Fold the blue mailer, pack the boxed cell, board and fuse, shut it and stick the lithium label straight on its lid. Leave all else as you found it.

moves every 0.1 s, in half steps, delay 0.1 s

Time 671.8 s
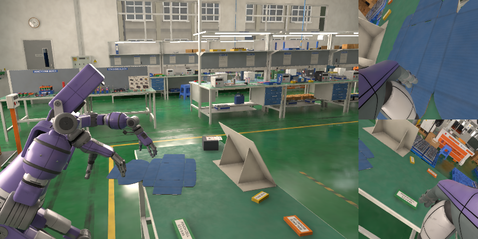C514 R435598460500600501596500527096t515488623i521606624m504606625r487607622e379609425 L443654657503596529421484560096t515512623i521394624m504394625r487393622e351600669

R513512499508498500500e505516505
R518516503510496501500e508520508
R522518502512496501500e506522508
R526524503516494502500e508526510
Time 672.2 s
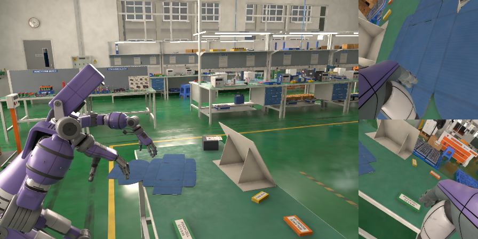C514 R438600461499600508596499530096t515488623i521606624m504606625r487607622e380612426 L443654657503596529421485560096t515512623i521394624m504394625r487393622e351600669

R529528506518494503500e511532513
R535532510518492501500e514534516
R541536516520492501500e517536519
R544538520520490501500e521538522
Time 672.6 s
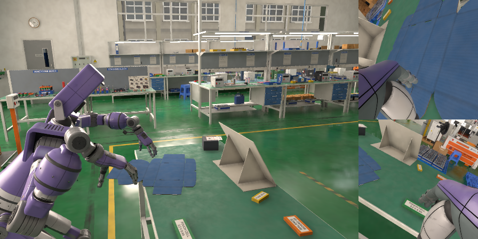C514 R445607463496598521594496534096t515488623i521606624m504606625r487607622e383619428 L443654657503596529421484560096t515512623i521394624m504394625r487393622e351600669

R550544528522488502500e526540526
R554548538523488500500e531542531
R558548547523486500500e537544537
R561550558523484500500e541540540
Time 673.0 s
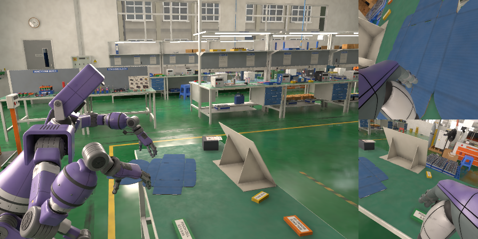C514 R456616471492593536590491542096t515488623i521606624m504606625r487607622e388627434 L443654657503596529421484560096t515512623i521394624m504394625r487393622e351600669

R563550571521482500500e544536543
R563552586521480500500e549536549
R562548598518480497500e552530554
R560544612516478496500e556526559
